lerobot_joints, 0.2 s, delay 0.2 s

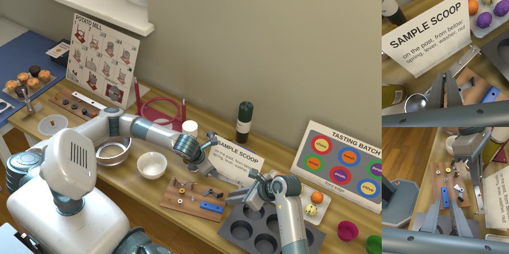R joints 41 49 -28 114 -82 91 -43, 517 -203 152, -5 65 -76, 100 7 0, 23. L joints 68 15 -78 108 -135 90 63, 618 -65 83, 44 -19 -88, -40 -92 0, 6. Torso joints 763. Base. Camera -191 -546 1317, 56 41 -72, 60 -80 1
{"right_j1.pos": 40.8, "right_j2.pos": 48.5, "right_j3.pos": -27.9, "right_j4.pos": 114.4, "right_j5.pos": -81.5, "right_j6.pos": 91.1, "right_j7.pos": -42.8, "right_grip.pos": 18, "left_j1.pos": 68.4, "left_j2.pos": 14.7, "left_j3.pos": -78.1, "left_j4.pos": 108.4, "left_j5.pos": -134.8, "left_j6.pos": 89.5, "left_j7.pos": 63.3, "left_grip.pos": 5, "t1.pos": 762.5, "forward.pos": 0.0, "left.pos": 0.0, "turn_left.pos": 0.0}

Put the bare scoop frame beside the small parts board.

{"right_j1.pos": 42.1, "right_j2.pos": 48.0, "right_j3.pos": -29.1, "right_j4.pos": 114.6, "right_j5.pos": -82.1, "right_j6.pos": 92.6, "right_j7.pos": -42.8, "right_grip.pos": 18, "left_j1.pos": 66.9, "left_j2.pos": 14.6, "left_j3.pos": -79.1, "left_j4.pos": 107.7, "left_j5.pos": -136.6, "left_j6.pos": 88.5, "left_j7.pos": 63.7, "left_grip.pos": 0, "t1.pos": 762.6, "forward.pos": 0.0, "left.pos": 0.0, "turn_left.pos": 0.0}
